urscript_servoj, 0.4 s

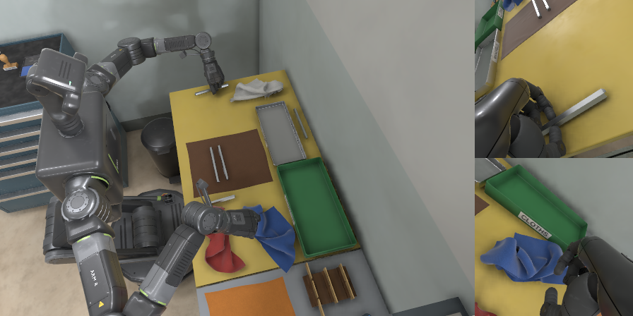R joints 97 80 -82 128 -113 72 -130, 440 -319 131, -1 0 -100, 100 0 -1, 9, tips 17 30 107, 18 64 108, 7 43 74, -10 40 66, -21 39 59. L joints 54 64 -45 79 108 -83 -78, 467 382 -4, -1 0 -100, -11 99 0, 2, tips 18 -34 106, 19 -58 108, 6 -44 63, -10 -41 57, -21 -41 52. Torso joints 214. Base. Camera 407 -621 1037, 7 51 -86, 97 -23 -6
servoj([1.6951, 1.4026, -1.4357, 2.2258, -1.9647, 1.2498, -2.2634]) # right
rq_move(230) # right
set_thumb([0.017, 0.030, 0.107]) # right
set_index([0.018, 0.064, 0.108]) # right
set_middle([0.007, 0.043, 0.074]) # right
set_ring([-0.010, 0.040, 0.066]) # right
set_little([-0.021, 0.039, 0.059]) # right
servoj([0.9348, 1.1133, -0.7852, 1.3827, 1.8797, -1.4447, -1.3551]) # left
rq_move(250) # left
set_thumb([0.018, -0.034, 0.106]) # left
set_index([0.019, -0.058, 0.108]) # left
set_middle([0.006, -0.044, 0.063]) # left
set_ring([-0.010, -0.041, 0.057]) # left
set_little([-0.021, -0.041, 0.052]) # left
set_torso([0.214])
set_base([0.000, 0.000, 0.0000])

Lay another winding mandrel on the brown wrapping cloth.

set_middle([0.007, 0.043, 0.073]) # right
set_ring([-0.010, 0.040, 0.065]) # right
servoj([0.9394, 1.1132, -0.7841, 1.3834, 1.8791, -1.4493, -1.3512]) # left
rq_move(255) # left
set_thumb([0.018, -0.038, 0.104]) # left
set_index([0.019, -0.053, 0.106]) # left
set_middle([0.006, -0.045, 0.063]) # left
set_ring([-0.010, -0.042, 0.057]) # left
set_little([-0.021, -0.042, 0.050]) # left
set_base([0.000, 0.000, -0.0001])
